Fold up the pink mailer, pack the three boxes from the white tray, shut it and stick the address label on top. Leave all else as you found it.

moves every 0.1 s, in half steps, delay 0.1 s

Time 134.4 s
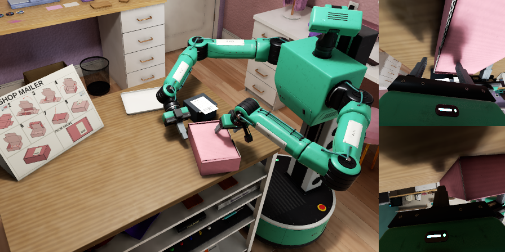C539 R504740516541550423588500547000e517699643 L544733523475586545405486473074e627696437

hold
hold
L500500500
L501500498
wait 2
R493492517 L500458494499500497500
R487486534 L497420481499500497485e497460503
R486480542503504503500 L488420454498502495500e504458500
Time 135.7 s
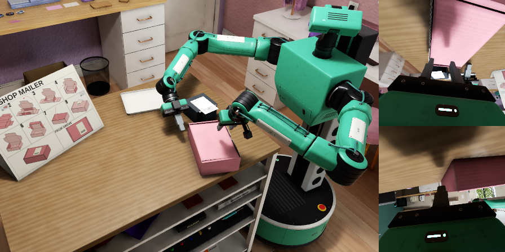C539 R500736525534555423591500540000e518693653 L541718508480587544404491474041e630689436

R507472537523528513500 L477498399497504492487
R508472535523530513500 L476500396497502492500
R508474535523530513510 L476502398497502492500
R512472535523530513507 L475502400497502492500
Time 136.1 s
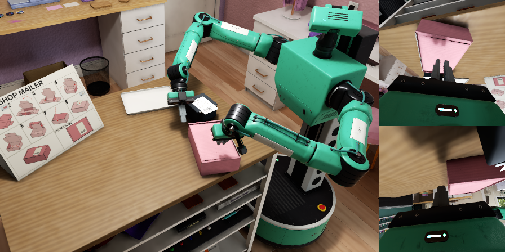C539 R501730533512569429598505520000e522672659 L535717486486589543403496477009e630690436

R515472534523530513500e539396489 L476502407496502494500e476490512
R520470531523530513506e537412487 L487500441
R525472529523530513512e532434485 L497498480498500499500
R531476525523530513500e525448480
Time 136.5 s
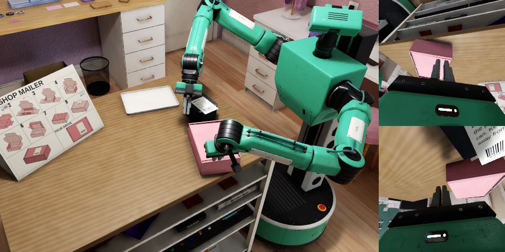C539 R504724540490580441599513500009e531651659 L531718467491590542402500478009e627688437

R535478520523530513505e517460472
R540480514523530513500e511470466
R541482510523530513506e515466452
R543484506521530513500
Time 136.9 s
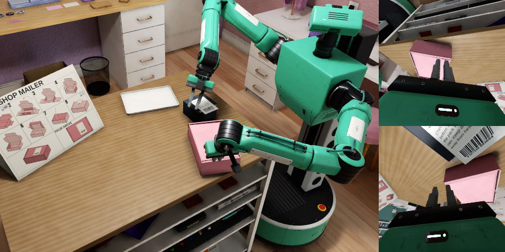C539 R511720544471586459595524482021e536641655 L531718467491591541402500478009e627688437

R544486502521530513505
R548490499523530513500
R546490499523530513505
R546492497521530513500
